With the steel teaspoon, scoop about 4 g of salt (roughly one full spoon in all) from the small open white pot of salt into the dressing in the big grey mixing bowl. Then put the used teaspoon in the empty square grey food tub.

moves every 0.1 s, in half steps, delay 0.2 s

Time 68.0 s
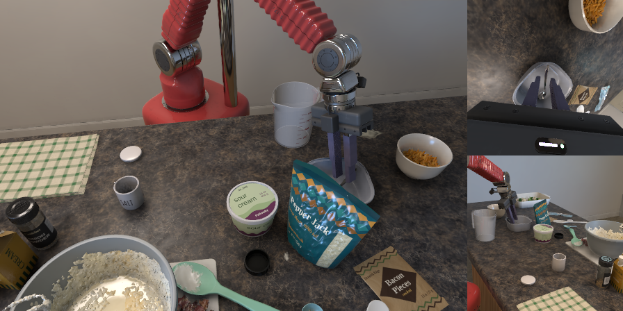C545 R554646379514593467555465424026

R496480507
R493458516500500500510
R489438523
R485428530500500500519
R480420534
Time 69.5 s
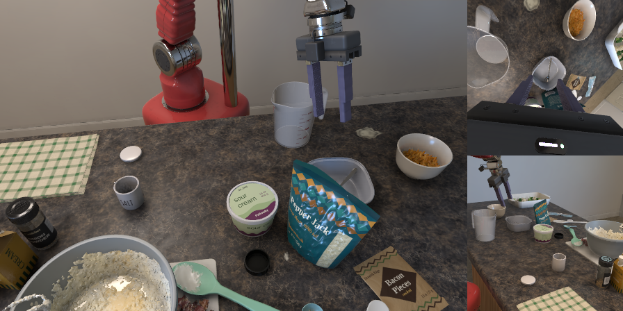C545 R545613395514593467555465425064

hold
hold
hold
hold
hold
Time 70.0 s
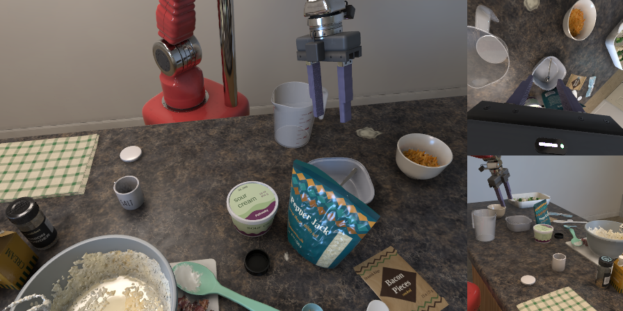C545 R545613395514593467555465424064

hold
hold
hold
hold
hold
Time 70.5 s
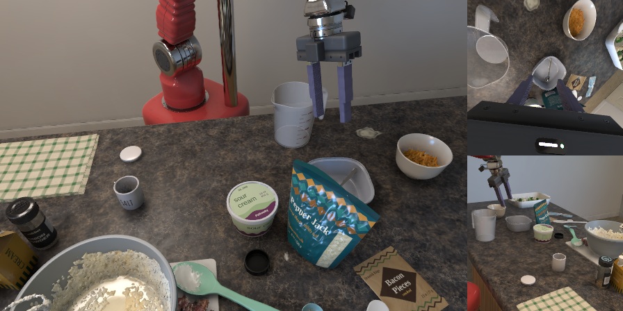C545 R545613395514593467555465424064

hold
hold
hold
hold
hold
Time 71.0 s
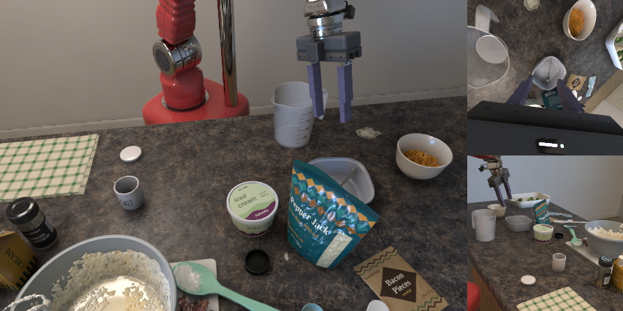C545 R545613395514593467555465424064

hold
hold
hold
hold
hold
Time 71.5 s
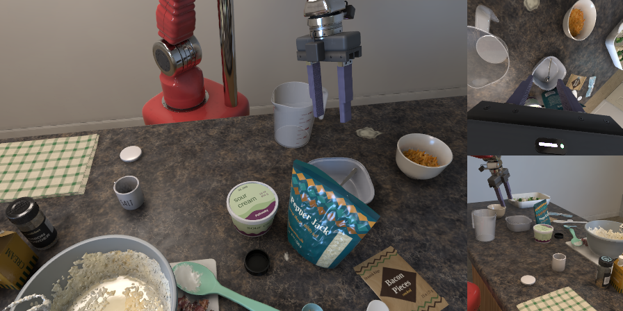C545 R545613395514593467555465424064

hold
hold
hold
hold
hold
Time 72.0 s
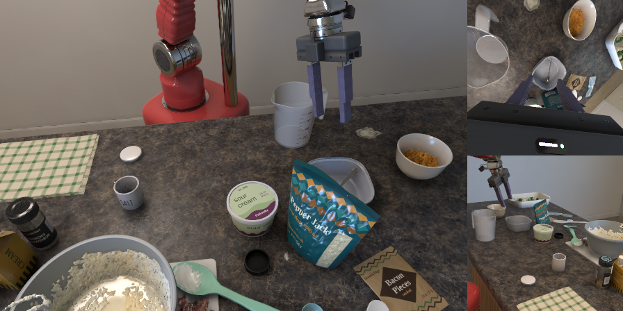C545 R545613395514593467555465424064

done
